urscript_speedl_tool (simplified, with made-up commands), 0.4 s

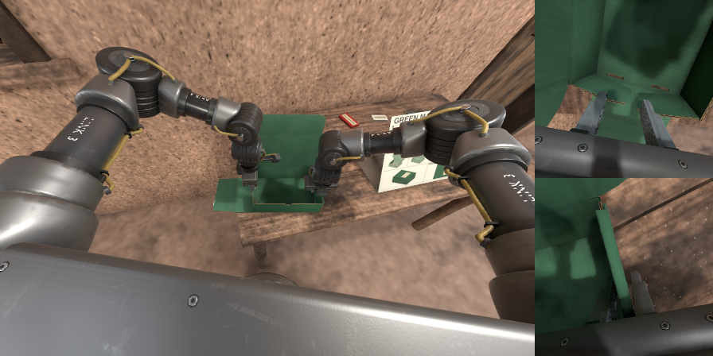R 198 623 383, 12 95 28, 99 -11 -3, 20. L -54 565 385, 0 99 16, -1 16 -99, 46. Base. Head 8 55. Camera 649, 0 82 58, 100 0 0

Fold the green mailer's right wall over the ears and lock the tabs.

right: speedl(in_tool([0.006, 0.004, -0.008, 0.26, 0.15, 0.01]), a=5)
right: rq_move(236)
left: speedl(in_tool([-0.001, -0.001, 0.000, 0.00, 0.00, 0.00]), a=5)
left: rq_move(147)
set_base([0.000, 0.000, 0.000])
set_head([0.00, 0.00])
